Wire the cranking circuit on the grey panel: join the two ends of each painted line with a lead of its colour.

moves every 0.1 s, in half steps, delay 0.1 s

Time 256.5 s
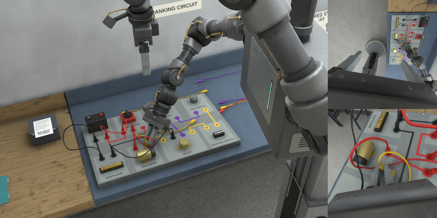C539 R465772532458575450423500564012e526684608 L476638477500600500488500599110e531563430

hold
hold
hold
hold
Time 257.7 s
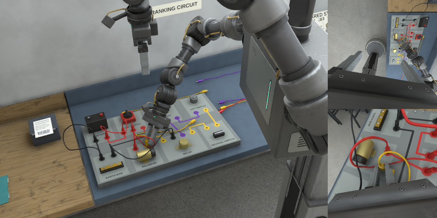C539 R465771533459577451423500564016e526683608 L476638477500600500488500599110e531563430

hold
hold
hold
hold
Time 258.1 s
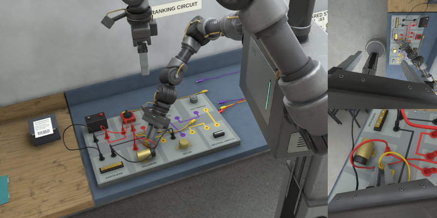C539 R465771533459577451423500564012e526683608 L475638477500600500488500599110e531563430

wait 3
R501494497
R501492497
hold
hold
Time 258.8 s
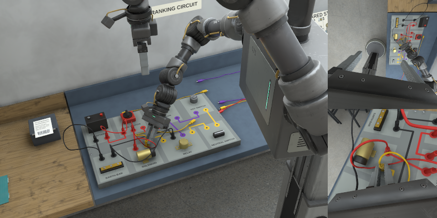C539 R465771532459577451423500564012e526683608 L475638477500600500488500599110e531563430

hold
R502506499
R502516499e498506494
R500526500e497510492
R500532500
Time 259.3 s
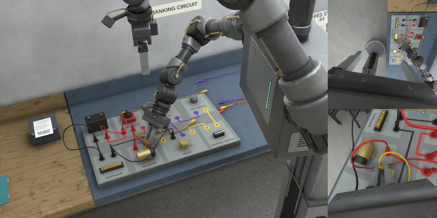C539 R465771532459576450423500564012e526683608 L476638477500600500488500599110e531563430

R500530500
hold
hold
R504524502
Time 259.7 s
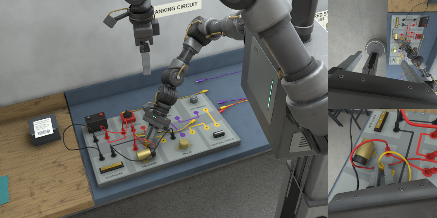C539 R465772532457575449423500564012e526683608 L477638477500600500488500599110e531563430

R504520502
R504528502
R504534502
R504536502
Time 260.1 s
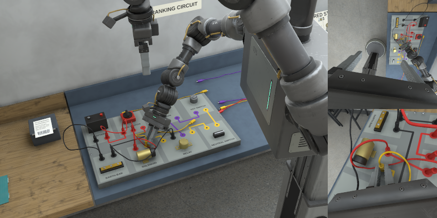C539 R465772532457575449423500564012e526684608 L476638477500600500488500599110e531563430

hold
hold
hold
hold
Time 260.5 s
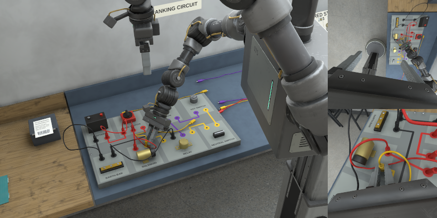C539 R465772532457574449423499564013e526684608 L476638477500600500488500599110e531563430

hold
R504520502
R504508502
R504500502
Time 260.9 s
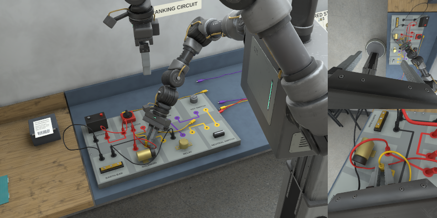C539 R465772532457575450423499564013e526684608 L476638477500600500488500599110e531563430

R504496502
R504494502502500499500
hold
hold
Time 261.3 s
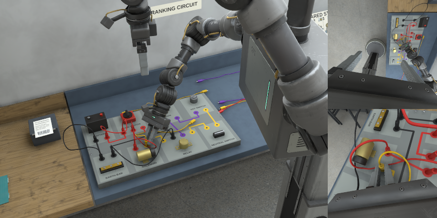C539 R465772532459577451423500564013e526683608 L475638477500600500488500599110e531563430

hold
hold
R504498502500500500515
hold
hold
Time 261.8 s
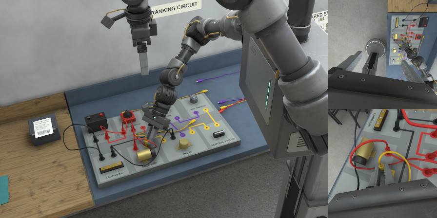C539 R465772532459576451423500564014e526683608 L475638477500600500488500599110e531563430

hold
hold
hold
R505492507
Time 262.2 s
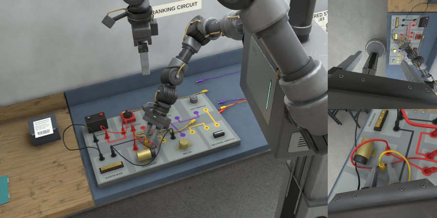C539 R465771533459577451423500564028e526683608 L476638477500600500488500599110e531563430

R513474515
R526448531502500496500
R541428542504500488500
R551420545506498474500
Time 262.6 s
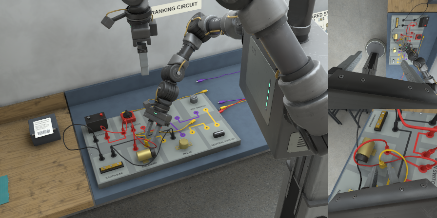C539 R467767535459577451423500564028e528679611 L475638477500600500488500599110e531563430

R556430542506494459500
R557444533510492447500
R561462528514490439500
R566474522523490438500
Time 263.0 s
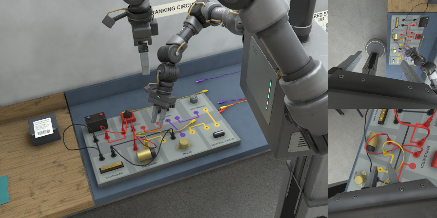C539 R478754543479586454423515562028e529666617 L476638477500600500488500599110e531563430

R570486520534492440500e420500458
R569496518545496442500e401502442
R562504520553498446500e387498425
R554508521559502452500e384492413
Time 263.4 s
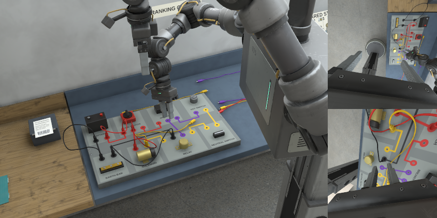C539 R490750548515594471430531564028e516664611 L476638477500600500488500599110e531563430

R547512526564504456500e381484398
R545516530568506458500e378478380
R542520536569508459500e385480366
R540526540569508462500e402496359
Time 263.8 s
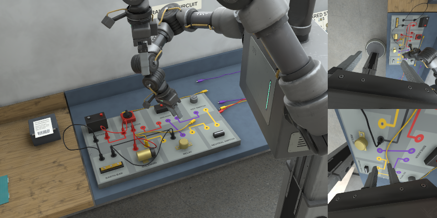C539 R500753552543590506440524576028e495662594 L475638477500600500488500599110e531563430

R537534540564508466500e428524360
R534540535551506475500e454540384
R528542527530504484500e476536419
R520534518513500494500e489522456
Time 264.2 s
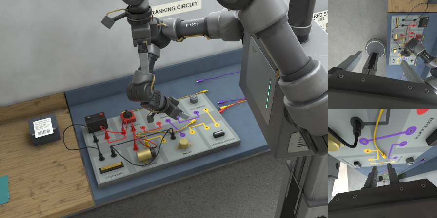C539 R507759559563569537447503585028e480665568 L475638477500600500488500599110e531563430

R512522511503500498500e494508477
R506512505e496502491
hold
hold
